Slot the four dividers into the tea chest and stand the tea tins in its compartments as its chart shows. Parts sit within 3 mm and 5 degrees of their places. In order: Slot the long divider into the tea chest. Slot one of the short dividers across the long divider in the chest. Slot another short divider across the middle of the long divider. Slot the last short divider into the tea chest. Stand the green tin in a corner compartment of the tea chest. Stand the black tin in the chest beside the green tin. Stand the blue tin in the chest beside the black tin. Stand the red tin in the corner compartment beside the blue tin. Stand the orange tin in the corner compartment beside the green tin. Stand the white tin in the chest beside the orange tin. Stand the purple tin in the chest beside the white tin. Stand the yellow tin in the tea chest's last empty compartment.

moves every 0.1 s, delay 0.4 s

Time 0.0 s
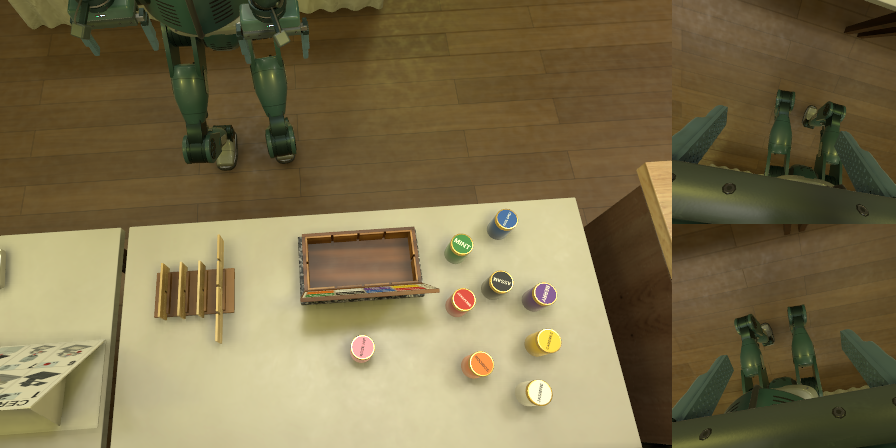C569 R389706425500600499400500491110e321666455 L466713425500600500400500491110e517673478

hold
B501501500
B504503500
B507507500
B511511499
B515514499
B519517499
B522520499
B524523498
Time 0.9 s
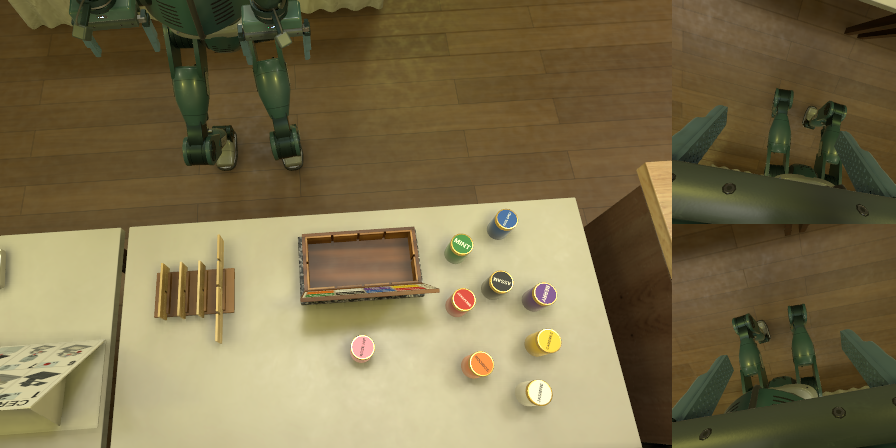C569 R390706423501600499400500491110e323666453 L467713423500600500400500491110e518673476

B527526498
B530528498
B532530498
B534532498
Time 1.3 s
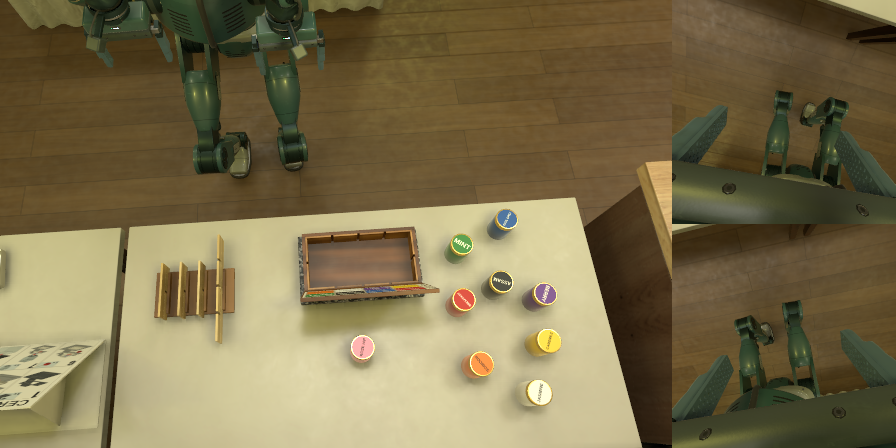C569 R398706416500600499400500491110e331666446 L475713416500600500400500491110e526673469

B536534498
B538535498
B539537498
B539537498
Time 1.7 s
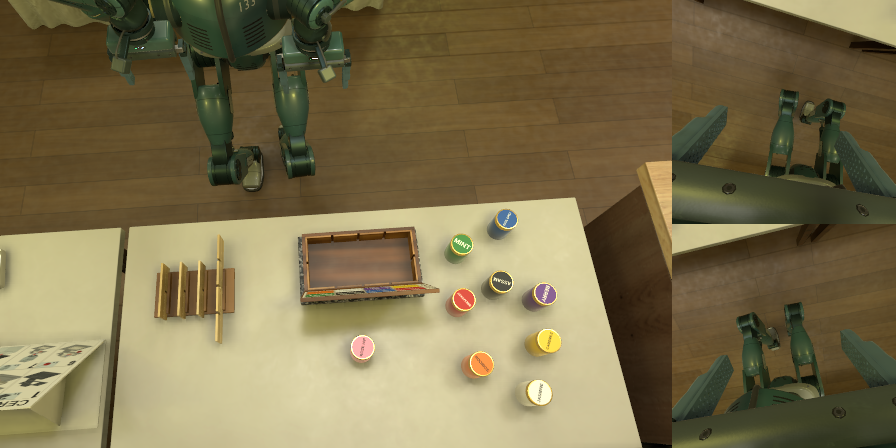C569 R411706404500600499400500492110e344666435 L488713403500600500400500492110e540673456

B540538497
B541538497
B540538498
B540537498
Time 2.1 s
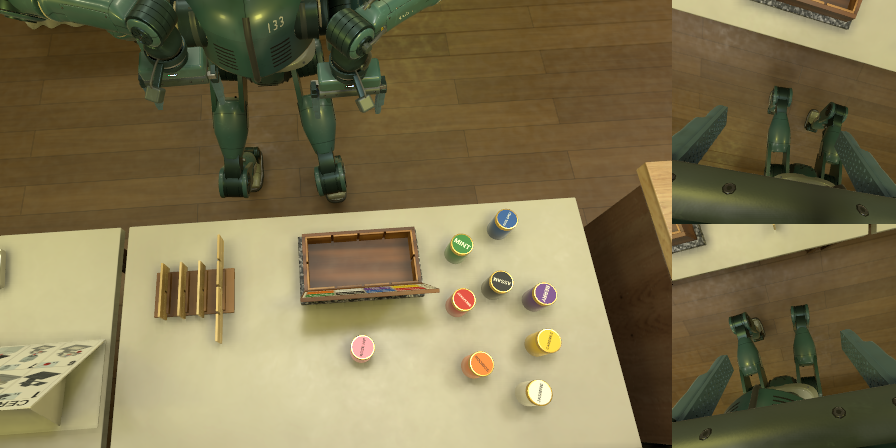C569 R428706389500600499400500493110e361666420 L505713388500600500400500492110e557673440

B539536497
B538535497
B536534498
B534532498
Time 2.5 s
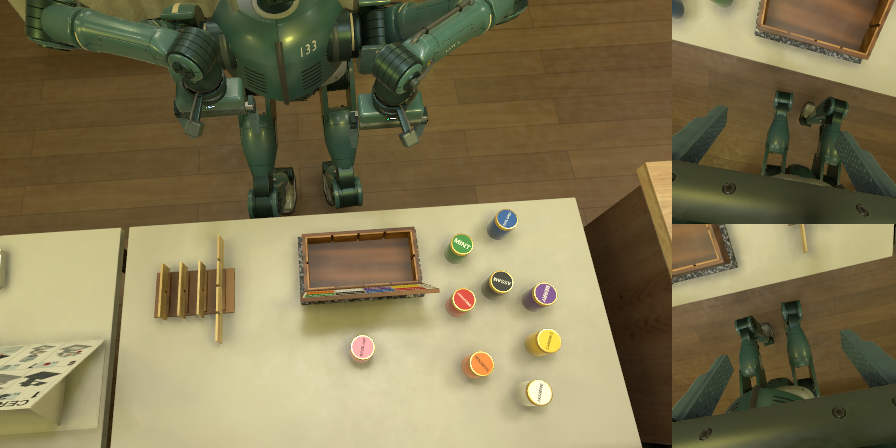C569 R445706373500600499400500493110e379666404 L522713371500600500400500493110e575673423

B532530498
B530528498
B527526499
B524523499
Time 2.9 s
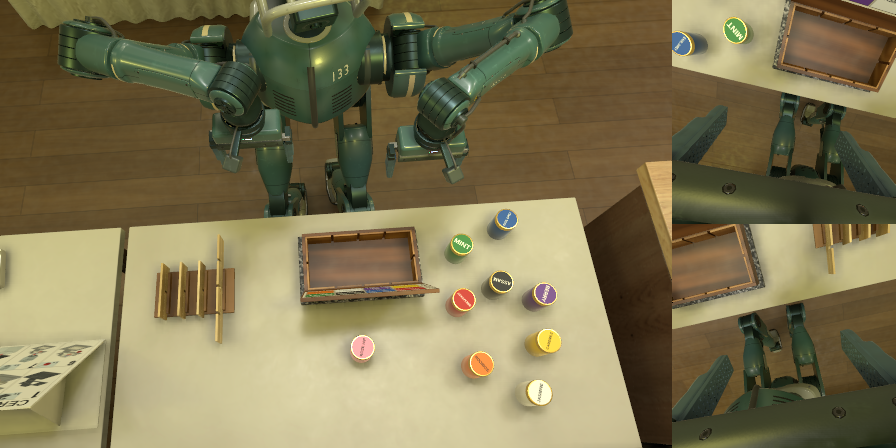C569 R462706357500600499400500494110e395666389 L539713354500600500400500494110e591673406

B521520499
B518517499
B515514499
B512511499
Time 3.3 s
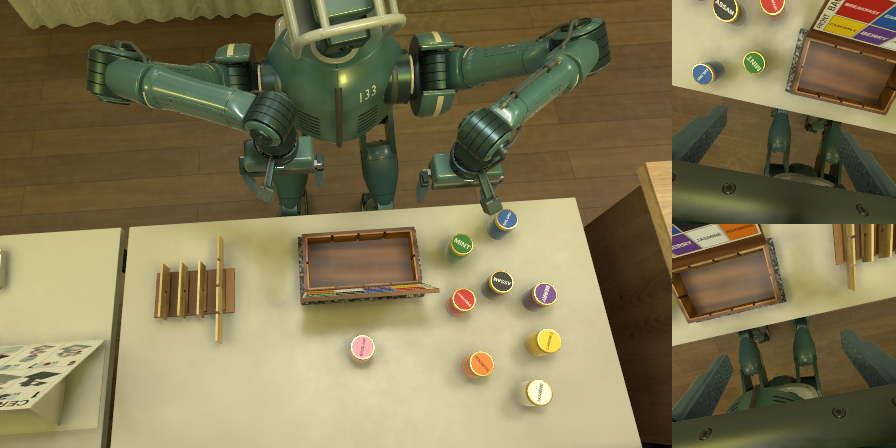C569 R475706344500600499400500495110e409666377 L552713341500600500400500494110e605673393

B508507499
B504503500
hold
hold
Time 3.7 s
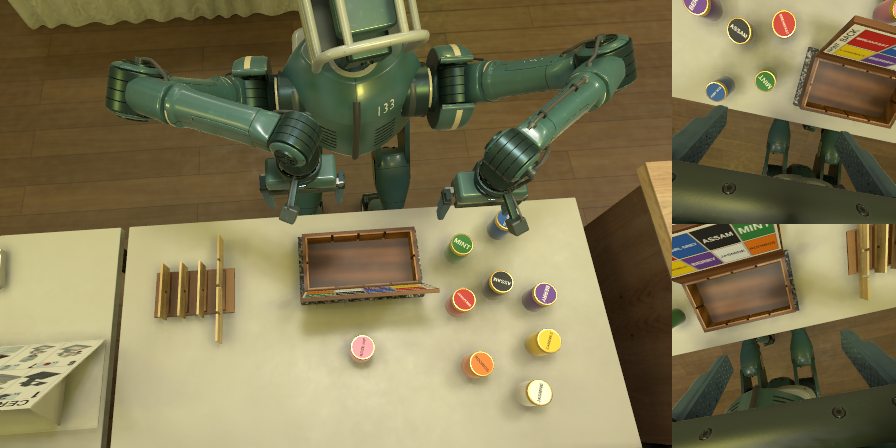C569 R483706337500600499400500495110e417666369 L560713333500600500400500495110e613673385

hold
hold
R490510498500500500481 L511511505
R480520496500500500460 L522522510
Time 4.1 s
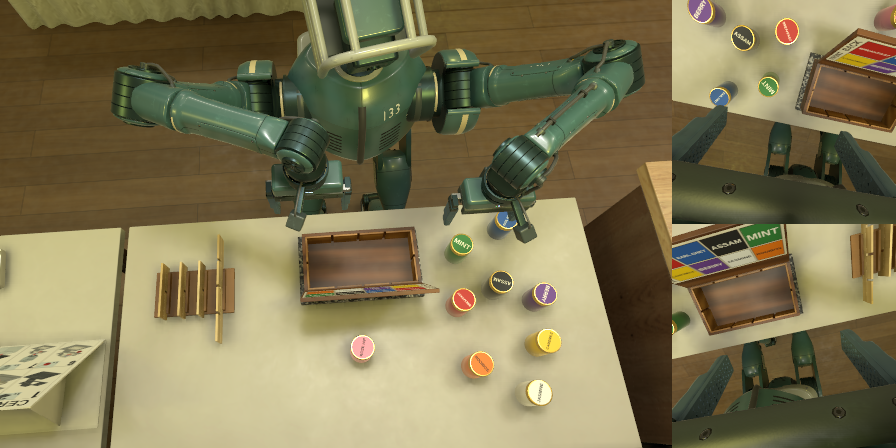C569 R485706335500600499400500495110e419666367 L562713331500600500400500495110e615673382

R473527494500500500460 L530529514
R468532493500500500460e471519503 L535534516e534537515
R466534493500500500460e471521505 L537536516
R466534493500500500460e471523505 L537536516
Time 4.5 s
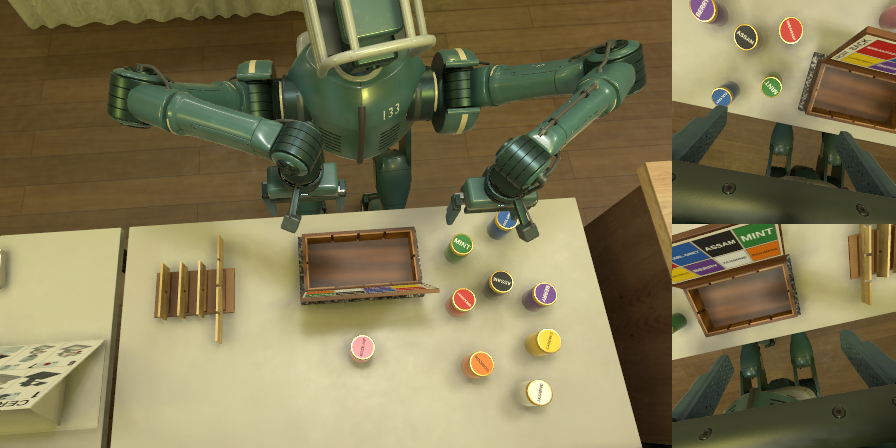C569 R482709334500600499400500495104e417667367 L565717333500600500400500495110e617675383

R466534493500500500460e473525505 L535536517
R466534493500500500467e475526506 L535537516e522548522
R466534492e476527507 L534539515
R466533492e478528508 L531539514
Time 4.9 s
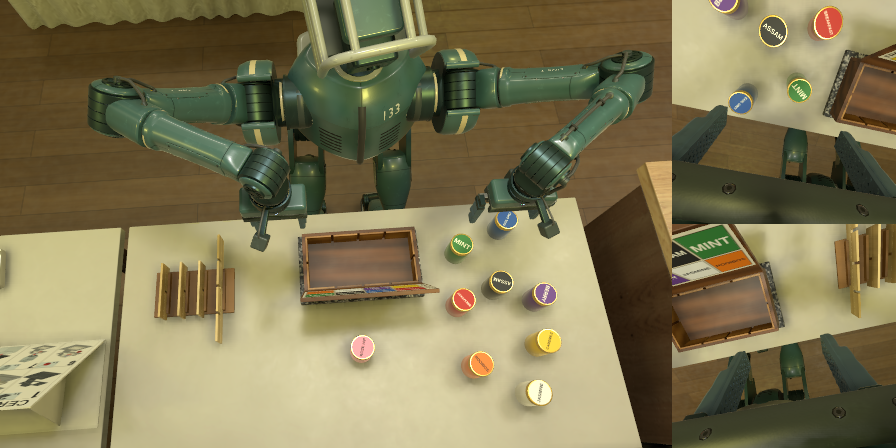C569 R468723331501600499400500495068e404676369 L581732339500600500400500495110e631690390

R466534493500500501500e480528509 L523534511
R466534493 L515527507
R467535493e482533509 L507515503
R468535493
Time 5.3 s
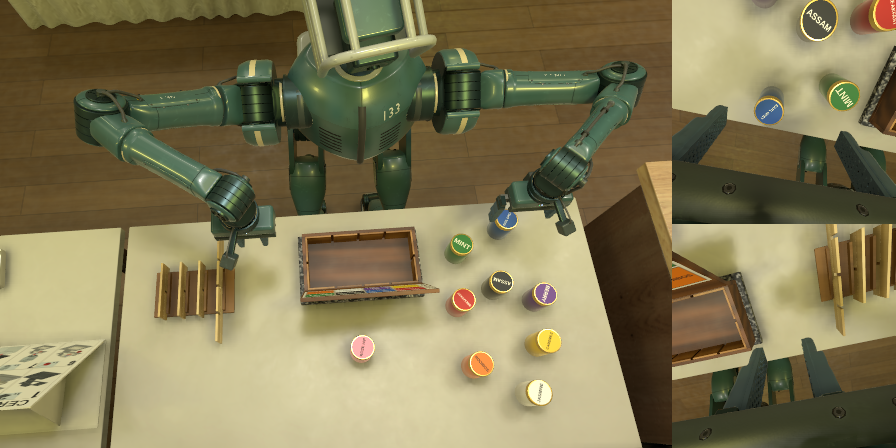C569 R452738328501600500400501495032e392688372 L596749346500600500400500495110e641710401

R469536493
R472536494e489527511
R480531496e493523507
R488524497500500500500e496515504
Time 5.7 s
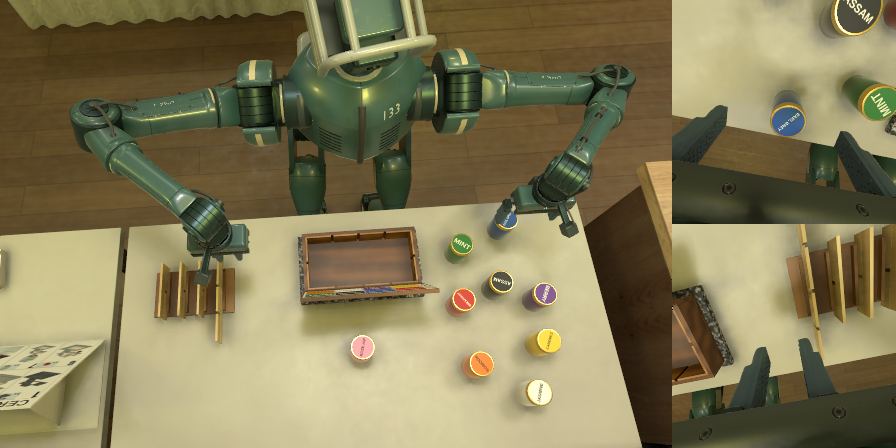C569 R437754325500600500400500495030e384702376 L602758349500600500400500495110e643722408

R495513498
hold
R500500500
hold
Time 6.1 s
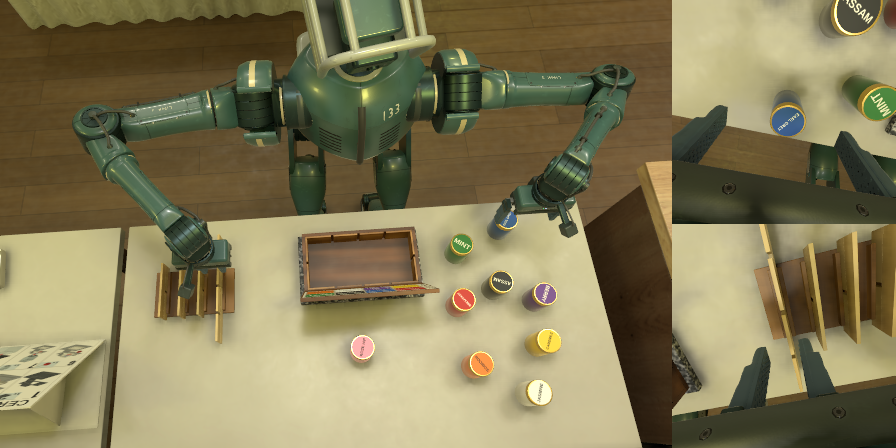C569 R427769323500600500400500495030e379713381 L601758349500600500400500495110e643722408

R500501500
R501509499
R501519498500500500497
R501524497
R501525498500500500492e500508496
R501522499
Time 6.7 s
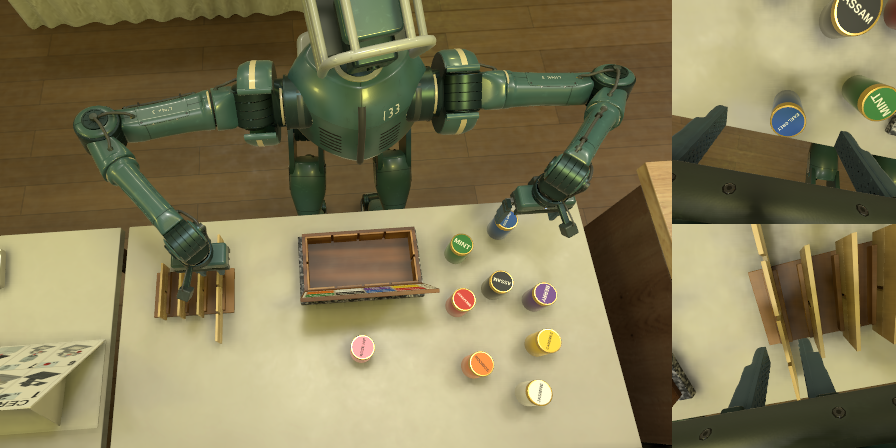C569 R426771323500600500400500495030e378715381 L601758349500600500400500495110e643722408

R500518500
R500510500
hold
R500500500
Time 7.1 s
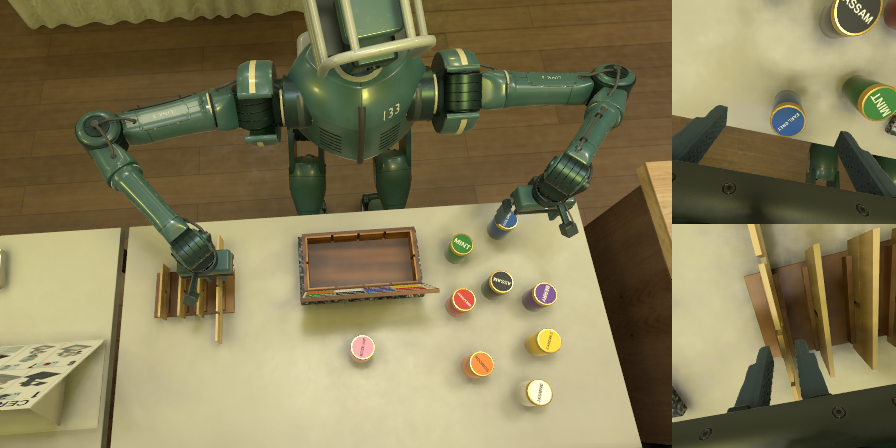C569 R426781322500600500400500495022e379717379 L602758349500600500400500495110e643721408

R500500500500500500478
hold
hold
hold
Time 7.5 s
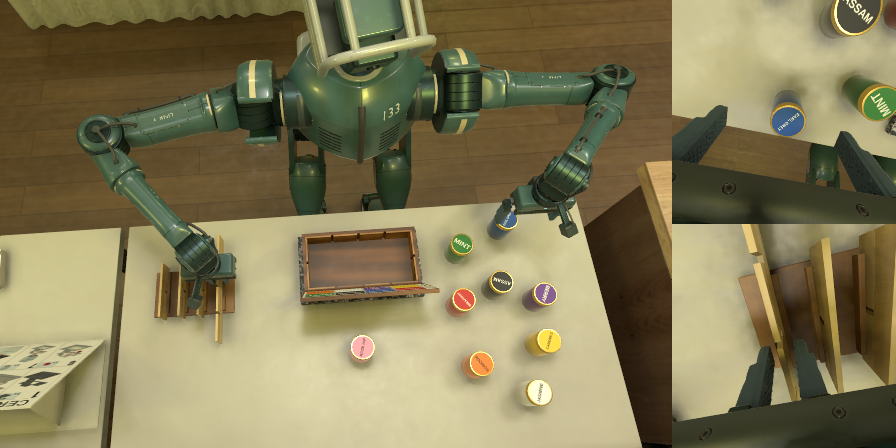C569 R426786322500600500400500495022e379719379 L601758349500600500400500495110e643721408

hold
hold
hold
hold
